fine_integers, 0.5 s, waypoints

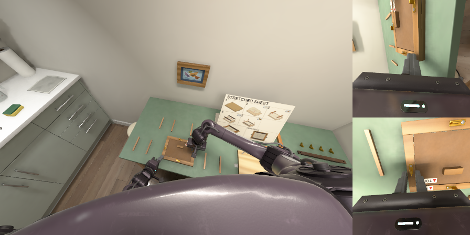R 376 -181 47, 0 0 -100, 40 92 0, 18. L 364 44 41, 67 -54 -51, -39 32 -86, 0. Base. Camera 125 -13 826, 56 -10 -82, -17 -99 0
37583,-18133,4672,6449,30709,-43,1796,36387,4424,4062,-10356,21702,-12400,0,0,0,0

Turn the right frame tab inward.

37585,-18042,3583,6054,30818,-48,0,36369,4431,3313,-10345,21617,-12533,31,0,4,-2
